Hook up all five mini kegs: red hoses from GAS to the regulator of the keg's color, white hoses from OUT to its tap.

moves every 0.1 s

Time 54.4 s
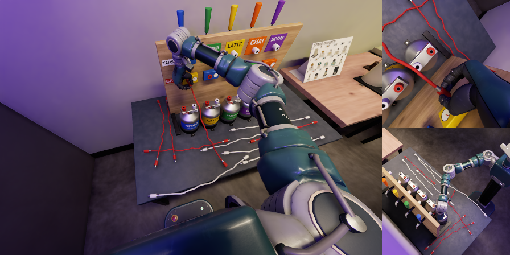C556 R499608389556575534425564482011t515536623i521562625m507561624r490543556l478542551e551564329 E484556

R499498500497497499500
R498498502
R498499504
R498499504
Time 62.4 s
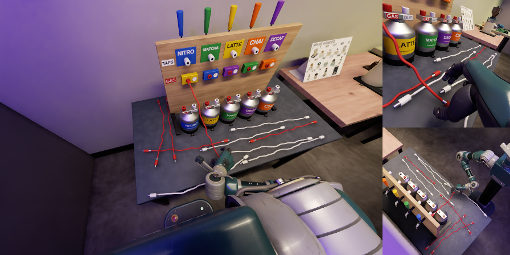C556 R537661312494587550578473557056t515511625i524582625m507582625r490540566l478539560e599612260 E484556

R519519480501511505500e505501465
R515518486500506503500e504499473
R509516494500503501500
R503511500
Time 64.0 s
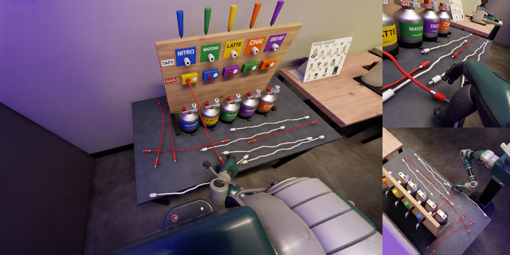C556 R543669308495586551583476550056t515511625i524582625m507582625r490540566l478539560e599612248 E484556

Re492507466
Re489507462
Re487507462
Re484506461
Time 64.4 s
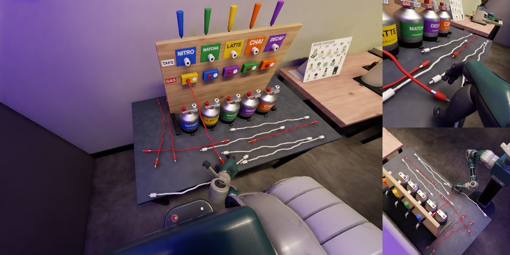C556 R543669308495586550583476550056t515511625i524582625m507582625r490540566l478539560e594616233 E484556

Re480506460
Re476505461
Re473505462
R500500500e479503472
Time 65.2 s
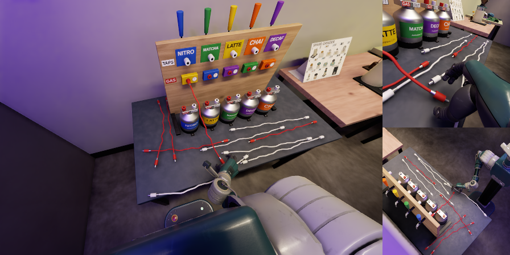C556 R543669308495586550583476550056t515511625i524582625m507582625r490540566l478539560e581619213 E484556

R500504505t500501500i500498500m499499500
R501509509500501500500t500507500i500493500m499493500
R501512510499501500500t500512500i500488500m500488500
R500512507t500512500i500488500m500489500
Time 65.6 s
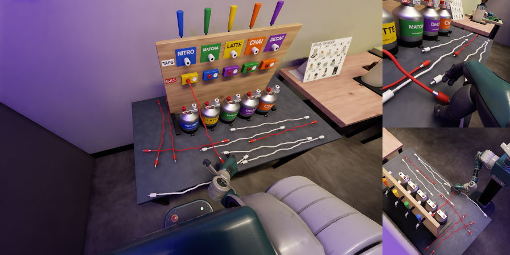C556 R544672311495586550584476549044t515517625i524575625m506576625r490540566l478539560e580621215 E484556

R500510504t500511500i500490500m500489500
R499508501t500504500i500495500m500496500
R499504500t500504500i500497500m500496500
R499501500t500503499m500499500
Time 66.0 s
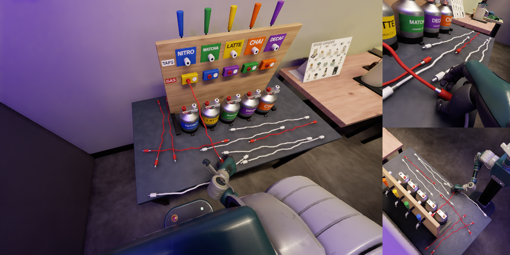C556 R544676312495587550584477549026t515526625i524566625m506567625r490540566l478539560e579622216 E484556

Rt501511497i499495499m500495499r500501498l501501498
Rt500503499i500499500m500499500r500501500l501500500
R499501500t500507498i499497499m500497499r500500498l500500499
R499502500t499495502i500502501m500501501r500500501l500500501
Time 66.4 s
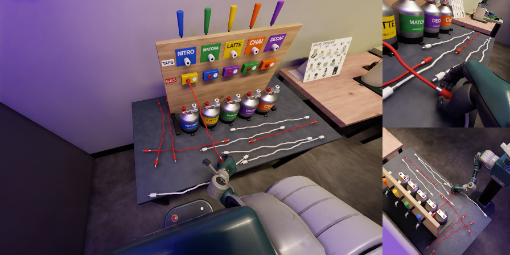C556 R544676313495587550584476549017t516532623i523564625m506564625r490541565l479539559e579622216 E484556

R499502500m500501501l500500501
Ri501502501r500500501
Rt500499500i500501500
hold
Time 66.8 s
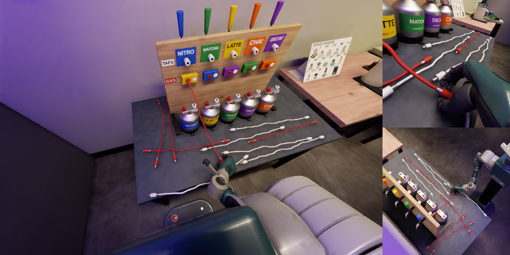C556 R544676313495587550584477549022t515528625i524565626m506565625r490540566l479539560e579622216 E484556

hold
hold
hold
hold
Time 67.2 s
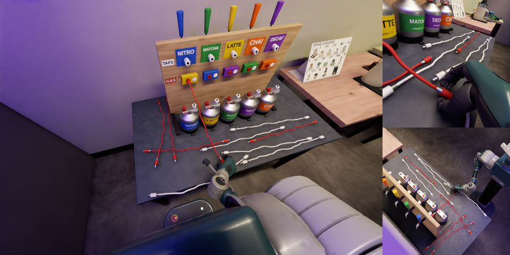C556 R544677313495587550584477549022t515528624i523566626m506565625r490540566l479539560e579622216 E484556

R500500499t500502500i500497500m500498500
R501500499t500505500i500494500m500495500
R501500499t500505500i500494500m500495500
Rt500505500i500494500m500495500
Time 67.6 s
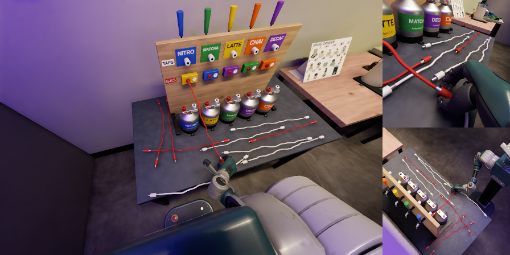C556 R544677312495587550584477549016t515531624i523562626m506562626r490540566l479539560e579622216 E484556

Rt501507498i500496498m500497498
Rt502522492i498490496m499491495r500500497l500500498
Rt504533485i497484493m499485492l501500497
Rt504531486i497485494m499486493r500500497
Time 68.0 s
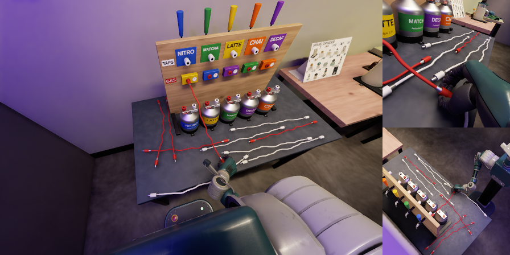C556 R544677312495587550584477549012t515533624i523560625m506560625r490540565l478539559e579622216 E484556

Rt504531486i498484494m499485493r500500497l501501497
Rt504530485i498483493r500500497
R499499500t504530486i498484493r500500497l500500498
R499495499t503528487i497484494m500486493r500500497l500500498
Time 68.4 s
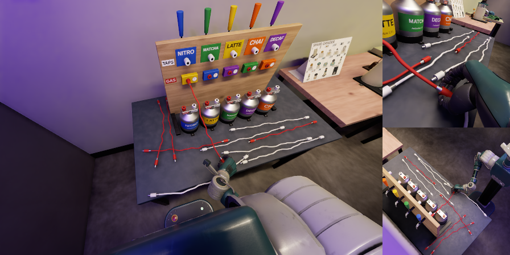C556 R544677312495587550584476549010t515534624i524560625m505560625r490540561l479540555e579622216 E484556

R500490498e505497501
R500485501i497486495m500487494r500501497l500501498
R499482507500501500500t503527488i497486494l500501498
R498478515501502502500
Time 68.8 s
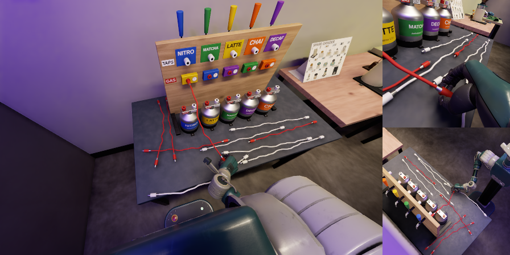C556 R544671313495587550584477549010t515534624i524560625m506560625r490541558l478541552e580621216 E484556

R497476522502503506500t503526489r500501499l500501499
R497475526503506510500t504526489l500501499e495509516
R496474529504508513500i498486495r499501499
R494472533505509516500
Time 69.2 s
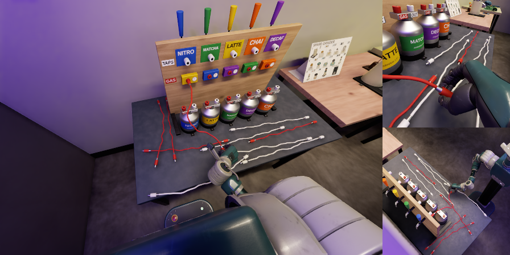C556 R543660324488583554590487541010t514534624i523559625m506560625r490542557l478542551e577625222 E484556

R492469536507510519500
R490469537508509520500e481515526
R489469538510507520500e484513528
R488470539511505518500e485511527
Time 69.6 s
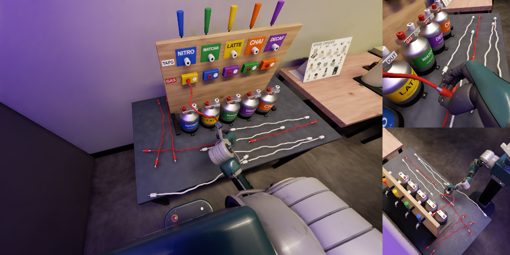C556 R539646341473570566595510528010t515534624i524559625m506560625r490542556l478542551e569632233 E484556

R487471539513502516500e486508525
R487471539515498514500e492504522
R487472538517495511500e498502520
R487474537519491507500e505499518
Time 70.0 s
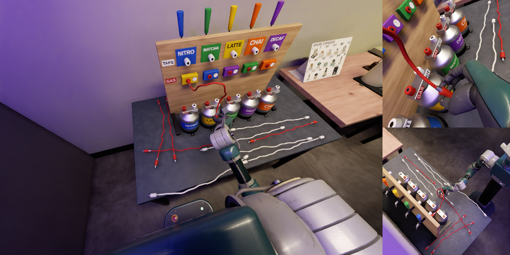C556 R533633359459546578591524534010t515534624i524559625m506560625r490542556l478542551e565635243 E484556

R488477535520489503500e509497516
R489480531518489499500e509497516
R489484527515490497500t503525490i497487495m500488494r500501499e507497517
R489489524511492497500e503498518
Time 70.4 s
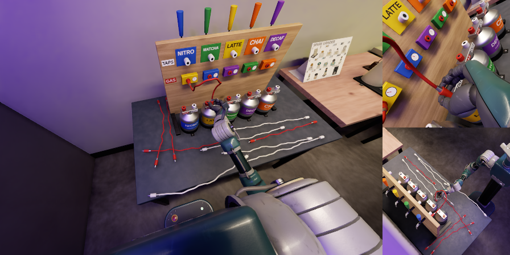C556 R528623374445525580584513553010t515534624i524559625m506560625r490542556l478542551e568633251 E484556

R490494521507495498500e499499517
R491501515504497499500e496500513
R492505509e494501507
R495504504e496501504
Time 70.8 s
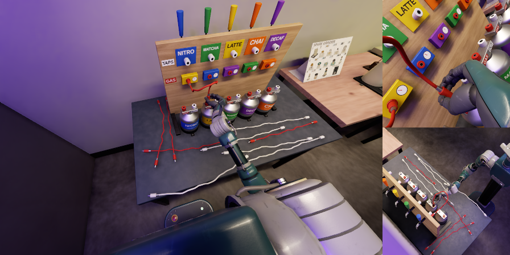C556 R524623381441520579581508558011t515534624i523560625m507560625r490543556l478542551e566634257 E484556

R498501500
Rt504526489
hold
hold
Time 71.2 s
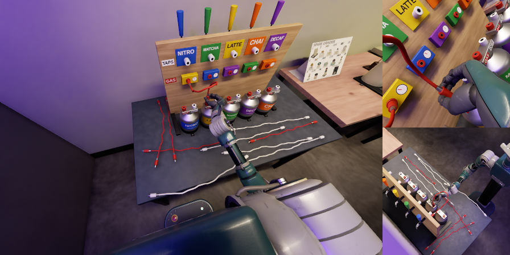C556 R524623381442520579581508558011t515534624i523560625m507560625r490543556l478542551e565634257 E484556

hold
hold
R500499498
hold
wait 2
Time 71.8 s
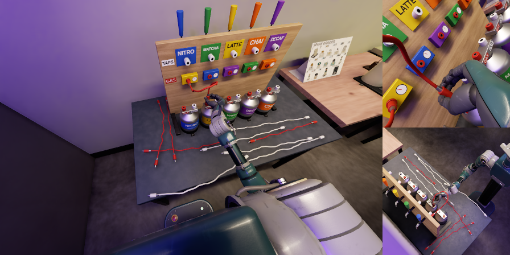C556 R524623381442520579581508558011t515534624i523560625m507560625r490543556l478542551e566634257 E484556

R499500500505500500500
R500500500510500501500
R499501499512500502500i498486495m498487494
R499501499511500501500
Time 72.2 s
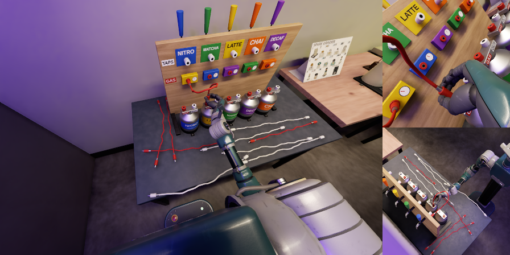C556 R524623382441510580581502559011t515534624i523560625m507560625r490543556l478542551e559636253 E484556

R499504499506500501500
R499505499
R499505499
R499506499
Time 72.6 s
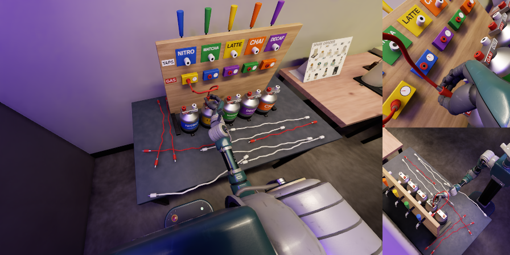C556 R524625382441505581581500559011t515534624i523560625m506560625r490543556l478542551e553638250 E484556

hold
R499502499
hold
hold
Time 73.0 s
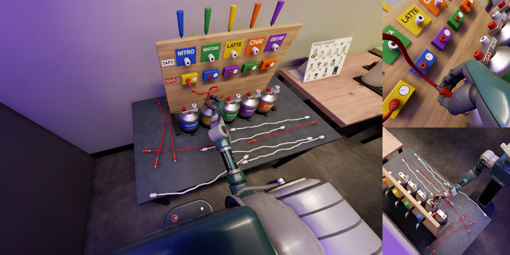C556 R524625382441505581581500559011t516535624i523560625m506560625r490543556l478542551e552638250 E484556

Rt502526489
hold
R499502498501500499500
R499505498502500499500
R498508497
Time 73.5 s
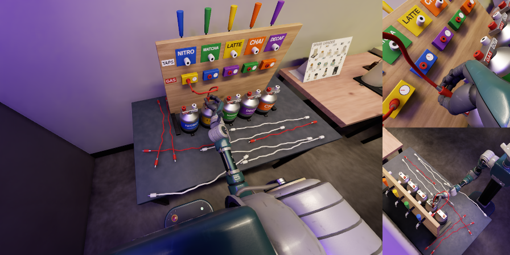C556 R524626382441503581581498559010t516535624i523560625m506560625r490543556l478542551e550638249 E484556

R497511497500501499500
R497513497t501525489e490501495
R496512497499500500500
R497512497t501523490i498485494m499485493
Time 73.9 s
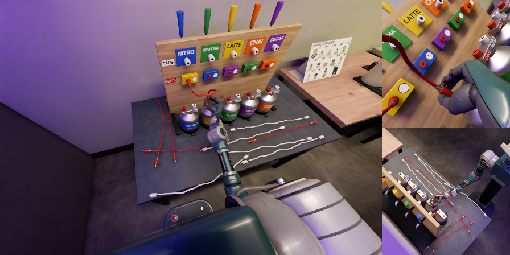C556 R524627382441502581581496559010t516536623i523561626m506562626r490543556l478542551e546639249 E484556

Rt502524490m499486493
R498511498
hold
Rt502524489m499484493
Rt502525488i497483493m499483492
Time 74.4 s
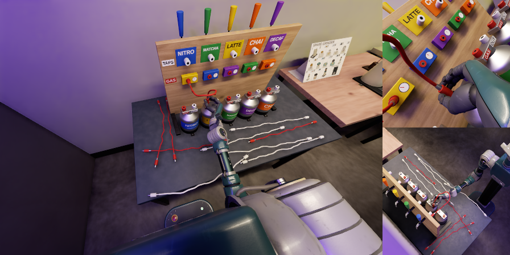C556 R523628382441502581581496559010t517537623i524562626m506563626r490543556l478542551e545639248 E484556

hold
hold
R499510500t503531484i496479492m499480490
R500510501t503533482i496478491m499479489
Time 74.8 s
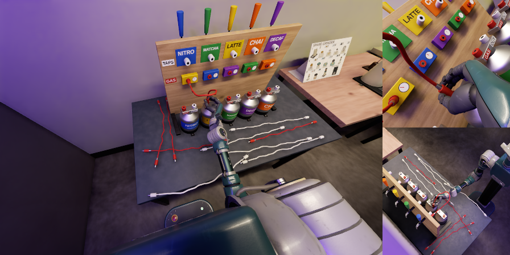C556 R523628382441502581581496559010t517538623i524562626m507563626r490543556l478542551e545639249 E484556

hold
R500509500
hold
hold
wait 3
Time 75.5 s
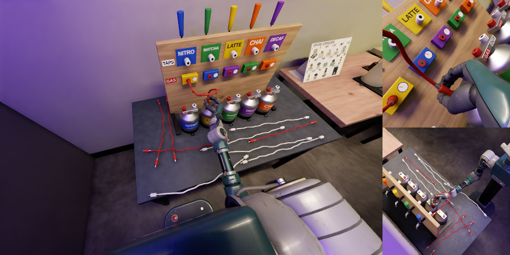C556 R524628382441502581581496559009t519537623i525562626m511562625r490543556l478542551e546639249 E484556

R500509500
R500511500
hold
hold
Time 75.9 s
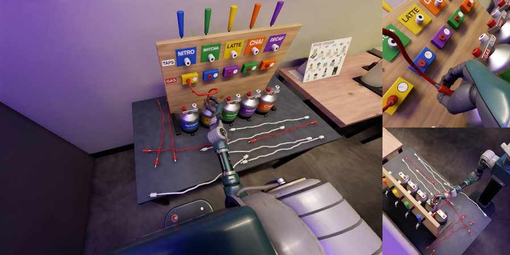C556 R524628382441502581581496559009t520538623i526562626m511562625r490543556l478542551e545639249 E484556

hold
hold
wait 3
R500503499499500500500t500518493i497489497m496489496
R499497499500500500500t500499500i500499500m500499500
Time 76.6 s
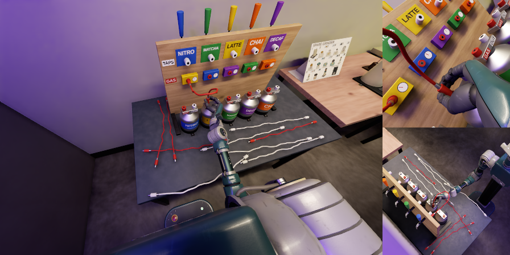C556 R524628382441502581581496559010t519537623i525562626m511562625r490543556l478542551e546639249 E484556

R499497499i500501500m501501500
R499497499t501499500i500501500m501502500
R501493499501500496500t501499500i500502500
R503489499501501493500t500498500i500503500m500503500
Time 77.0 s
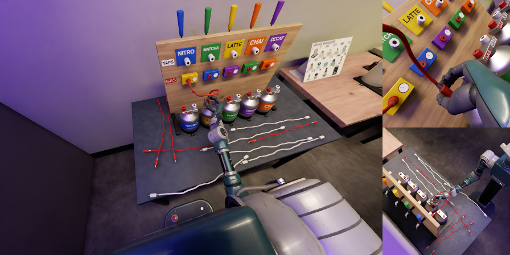C556 R524627382441503581581494559014t520535623i526564626m511564626r490543556l478542551e547638248 E484556

R503492498501501495500t500497500i500503500m501503500
hold
Rt501499499
Rm500501499
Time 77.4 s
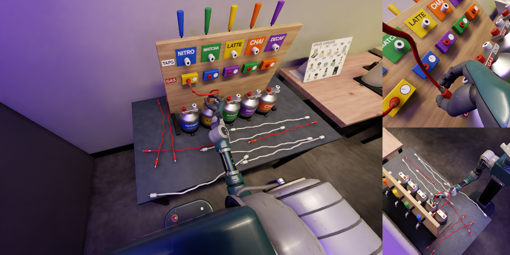C556 R525625381442505581581490558020t520531623i526567626m512567626r490543556l478542551e549638248 E484556

hold
R501499499503500502500t500501500
R501500497506500504500
R500501497504500504500
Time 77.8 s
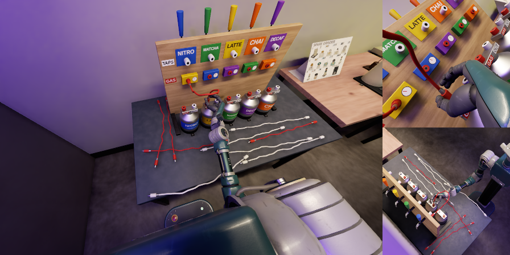C556 R525625381442499581581491558021t520531623i526567626m512568625r490543556l478542551e542639247 E484556

hold
R501500499t499500500r500500501l500500501
hold
Rt495495501i498494499m495498500r500498510l501497509
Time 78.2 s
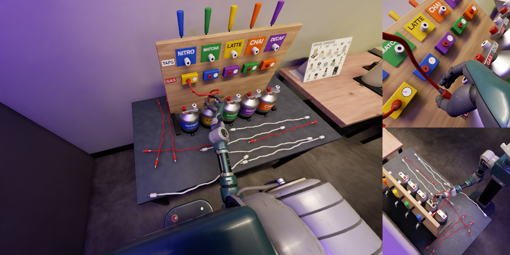C556 R525625381442498581581491558021t520531623i526567626m512568625r490542557l478542552e540639246 E484556

Ri498492499m495491500
Rt496496501m496490500
Ri500495500m498495500
Rt499500500i499500500m499500500
Rt501511498i499496499m499497498r500500499l500500499
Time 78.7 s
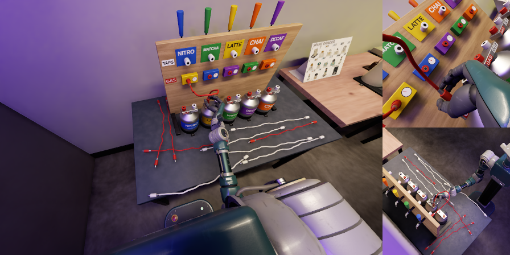C556 R525625381442498581581491558018t515526624i524558625m506560625r490541566l479539560e540639246 E484556

Rt502526492i498489496m499489495r500500497l501500497
Rt504536484i497482492m499482491
Rt504535482i497482491m499481490r500500497l501501497
Rt505536482i497482491r500500497l501501497
